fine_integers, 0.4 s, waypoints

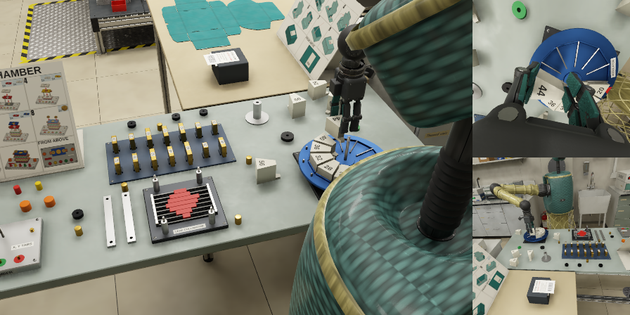R 618 -406 128, -1 0 -100, -96 27 1, 52. Base. Camera -159 391 899, 66 -39 -64, -51 -86 -1
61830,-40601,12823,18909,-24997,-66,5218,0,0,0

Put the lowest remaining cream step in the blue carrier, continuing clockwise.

61748,-40662,9738,18945,-25045,98,4232,-1,0,-3
